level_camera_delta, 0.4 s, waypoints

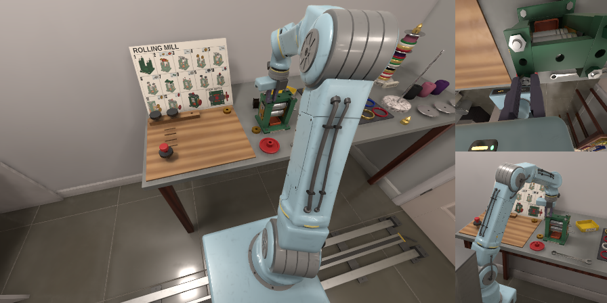R 175 395 586, 0 100 0, 94 0 34, 16. Base. Camera 556, 0 78 63, 100 0 0

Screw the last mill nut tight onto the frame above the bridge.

R500500497500556500484 B500500500
